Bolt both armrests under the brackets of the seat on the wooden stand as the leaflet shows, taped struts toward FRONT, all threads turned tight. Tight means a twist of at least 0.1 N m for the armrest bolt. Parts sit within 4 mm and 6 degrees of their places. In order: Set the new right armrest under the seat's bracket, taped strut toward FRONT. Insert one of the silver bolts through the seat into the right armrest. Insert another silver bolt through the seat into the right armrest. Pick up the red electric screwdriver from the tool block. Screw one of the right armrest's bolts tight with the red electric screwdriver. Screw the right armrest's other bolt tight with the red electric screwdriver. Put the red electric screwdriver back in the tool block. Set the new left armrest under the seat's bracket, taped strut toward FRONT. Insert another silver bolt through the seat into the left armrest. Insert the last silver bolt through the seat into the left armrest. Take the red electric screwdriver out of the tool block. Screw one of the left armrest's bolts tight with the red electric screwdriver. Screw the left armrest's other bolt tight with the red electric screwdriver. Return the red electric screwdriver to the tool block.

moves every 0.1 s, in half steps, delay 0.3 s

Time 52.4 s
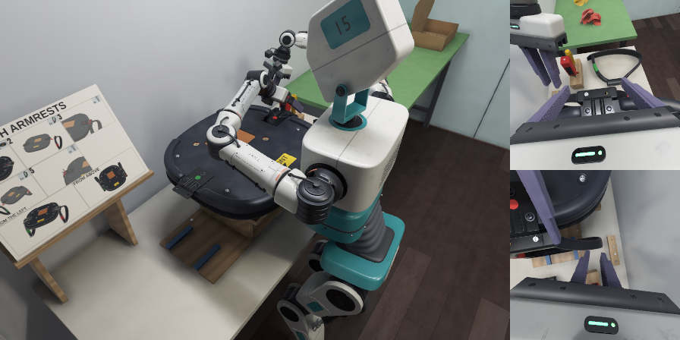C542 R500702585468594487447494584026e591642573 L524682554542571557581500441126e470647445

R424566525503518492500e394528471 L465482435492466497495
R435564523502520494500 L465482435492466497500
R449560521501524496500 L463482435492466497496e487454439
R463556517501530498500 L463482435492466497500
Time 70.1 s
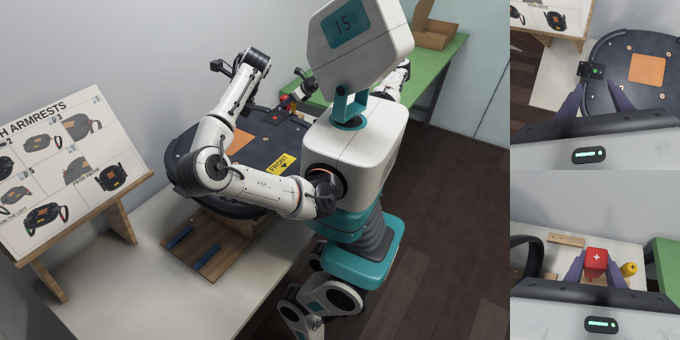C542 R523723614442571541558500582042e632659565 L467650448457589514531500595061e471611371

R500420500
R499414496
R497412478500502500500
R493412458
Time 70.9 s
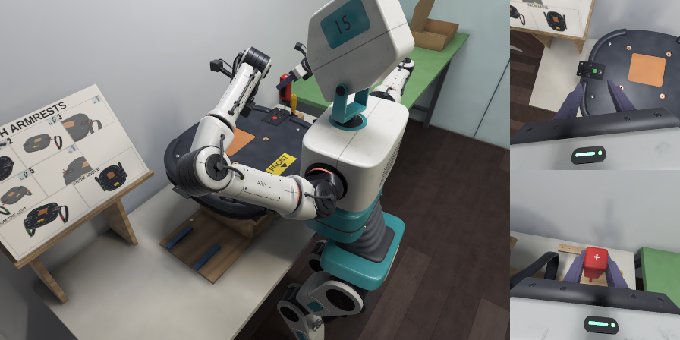C542 R522690606443571542559499581042e632656564 L467650448457589514531500595061e471611371

R489416439e466472512
R487416439502502501500e464464513
R487414437502502501500e458454511
R490414435e454454510
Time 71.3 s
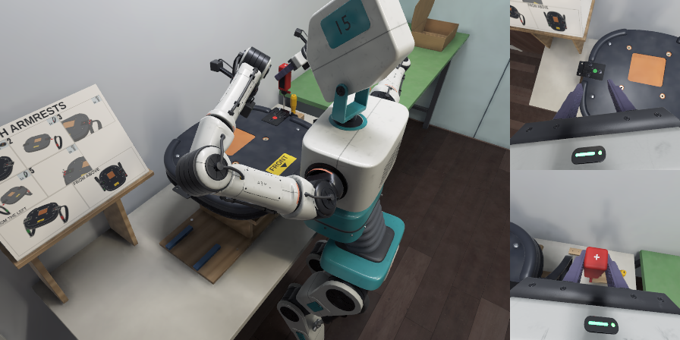C542 R519672593444571543560499580042e627652567 L467650448457589514531500595061e471611371

R488418435500502500500e453450508
R486426430
R485436419
R486452415497500501500
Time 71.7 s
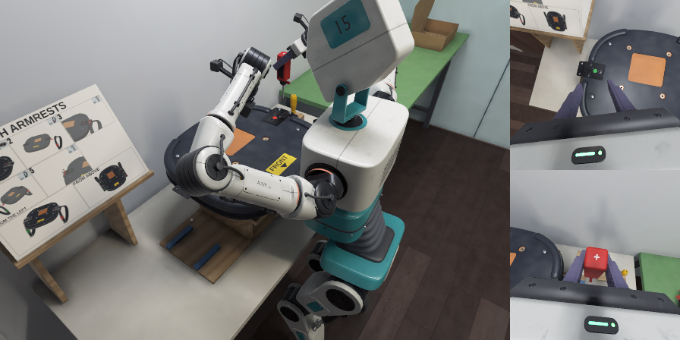C542 R517655581444571544561499580042e620645569 L467650448457589514531500595061e471611371

R487476430
R492500455
R497516478
R498520493
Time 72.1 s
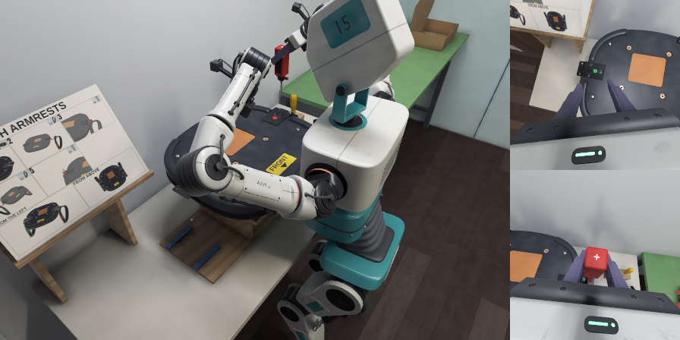C542 R514643564445571544561499579042e609633569 L467650448457589514531500595061e471611371

R500514500
R500504500
hold
hold
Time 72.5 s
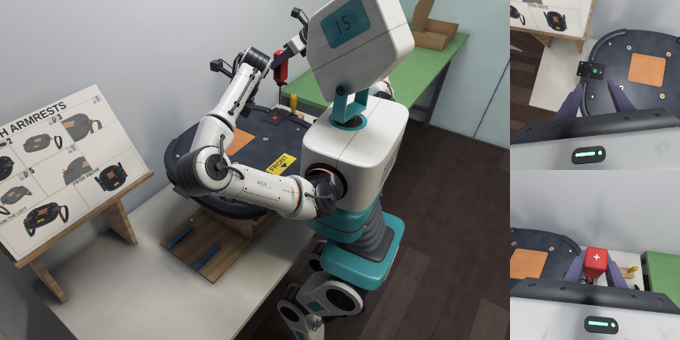C542 R513647559444571543561500579042e606632569 L467650448457589514531500595061e471611371

R500502500
R500508500
R499510502
R500512500
R500514500
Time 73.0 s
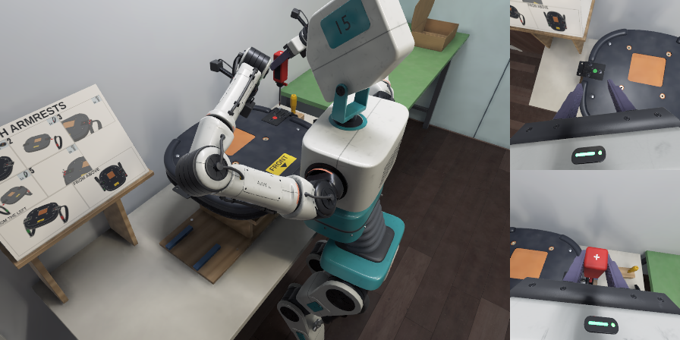C542 R513647560444571543561500579042e606632569 L467650448457589514531500595061e471611371

R500514500
R500514500
R500518500
R499520502
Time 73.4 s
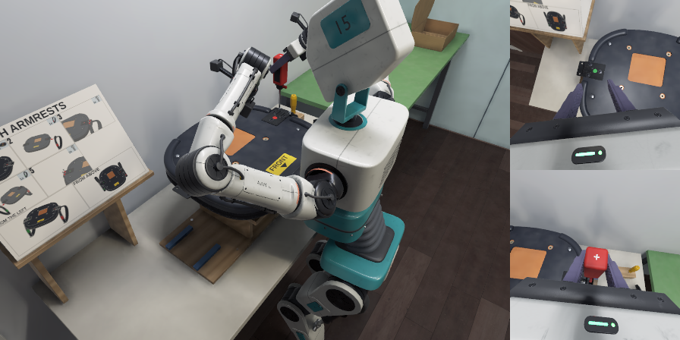C542 R513650560444571543561499579042e607633569 L467650448457589514531500595061e471611371

hold
hold
R497520501
hold
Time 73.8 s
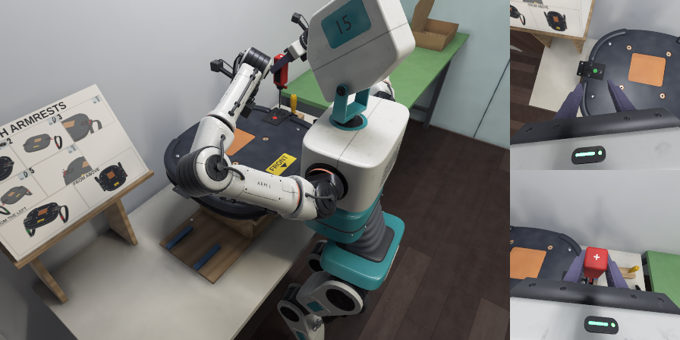C542 R513650559444570544561499579042e607634569 L467650448457589514531500595061e471611371

R497520501
hold
hold
R497520503
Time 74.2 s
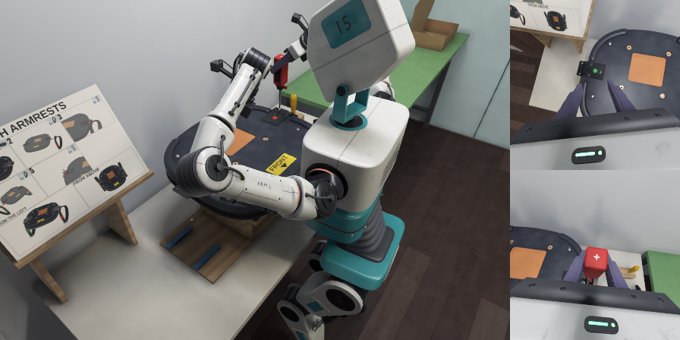C542 R513650559444570544561499579042e607634569 L467650448457589514531500595061e471611371

hold
R497520501
hold
hold
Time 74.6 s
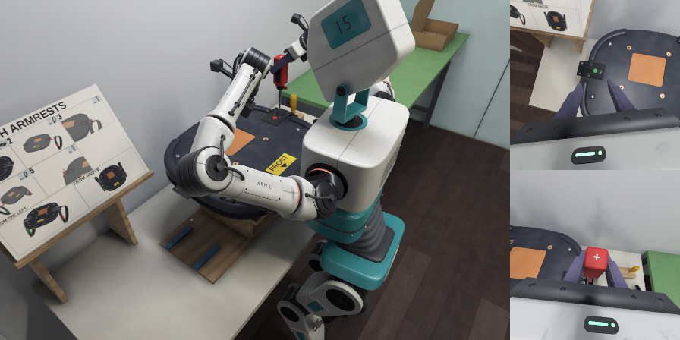C542 R513650559444570544561499579042e607634570 L467650448457589514531500595061e471611371

hold
hold
hold
R499520502
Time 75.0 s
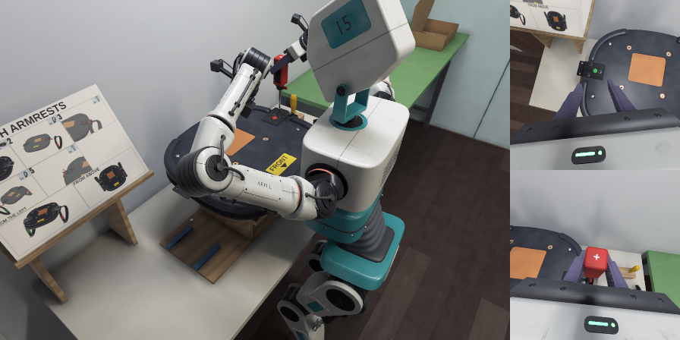C542 R513651559444570544561499579042e607634570 L467650448457589514531500595061e471611371

hold
hold
hold
hold
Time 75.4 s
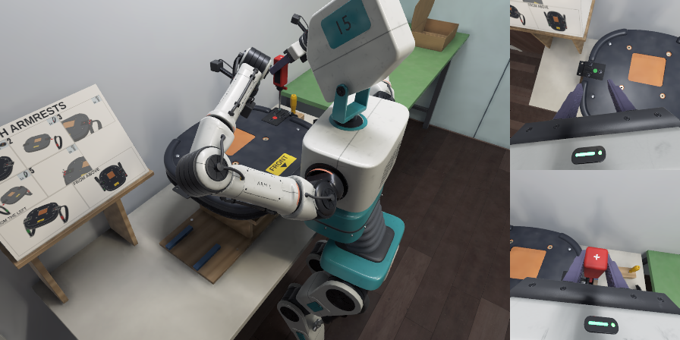C542 R513651559444570544561500579042e607634570 L467650448457589514531500595061e471611371

hold
hold
hold
hold
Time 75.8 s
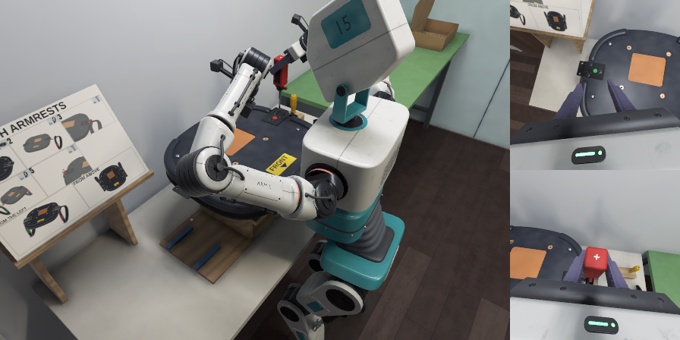C542 R513651559444570544561500579042e607634570 L467650448457589514531500595061e471611371

hold
hold
hold
hold
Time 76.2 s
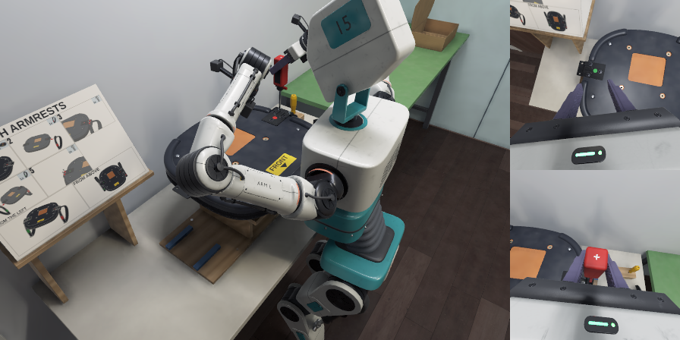C542 R513651559444570544561499579042e607634570 L467650448457589514531500595061e471611371

R499518504
hold
hold
hold
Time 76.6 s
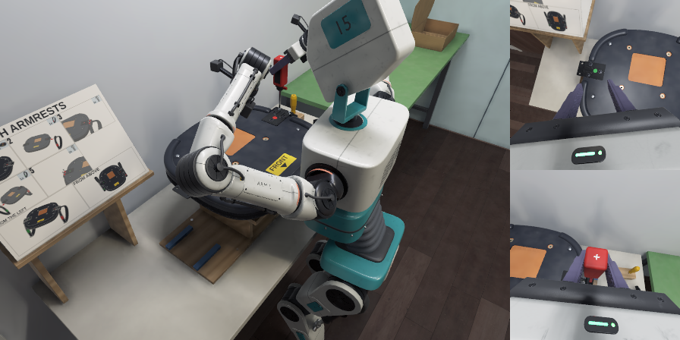C542 R513651559443570543560499580042e607634570 L467650448457589514531500595061e471611371

R501512504498500499500
R499506502498496499500
R499502502
R499500502
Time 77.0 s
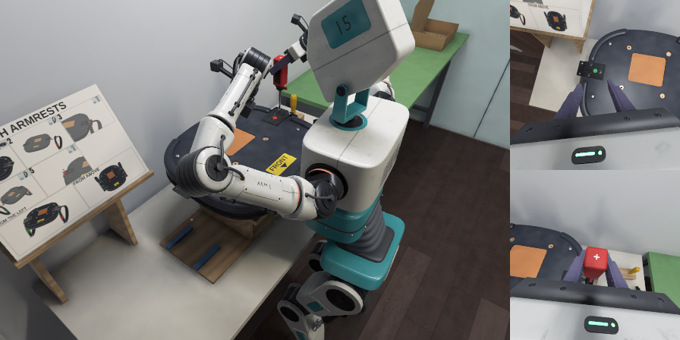C542 R513651559443570543559499581042e608635570 L467650448457589514531500595061e471611371

R500494500
R500488500e501488496
hold
hold
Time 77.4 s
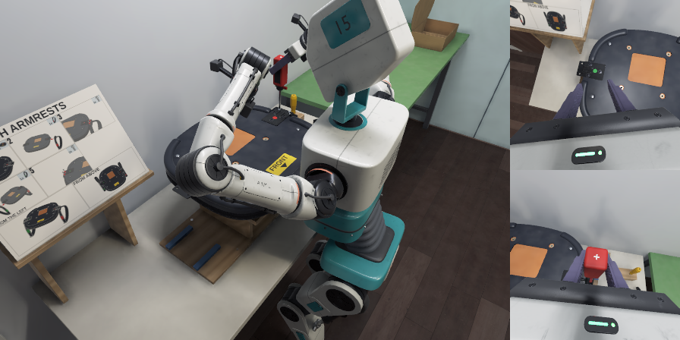C542 R513651560443571541558500582042e608635570 L467650448457589514531500595061e471611371

hold
hold
R501490498
R503482497
